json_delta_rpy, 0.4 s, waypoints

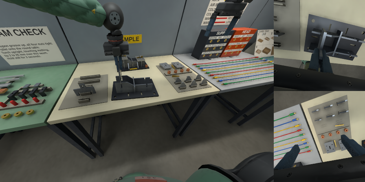R 643 -534 290, 0 0 -100, 0 100 0, 110. L 601 6 156, -1 0 -100, -4 -100 0, 6. Camera 142 -17 389, 73 -11 -67, -16 -99 0

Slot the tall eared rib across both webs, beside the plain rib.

{"right": {"position": {"x": 0.1, "y": 0.0, "z": -0.1}}, "left": {"position": {"x": 0.0, "y": 0.2, "z": -25.0}, "rotation": {"roll": 0.0, "pitch": -0.2, "yaw": -0.2}, "grip": 0.00}}
